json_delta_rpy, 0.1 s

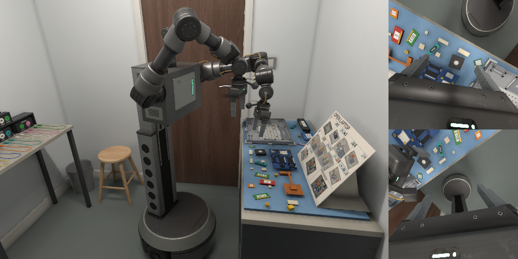R 455 -41 1108, 0 0 -100, 0 -100 0, 110. L 522 80 962, -10 -20 -98, -56 82 -11, 110. Base. Camera 849 -1110 1509, -47 78 -40, 86 50 -4

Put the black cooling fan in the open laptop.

{"left": {"position": {"x": 4.2, "y": 5.3, "z": 0.7}, "rotation": {"roll": 2.2, "pitch": -1.1, "yaw": -1.3}}}
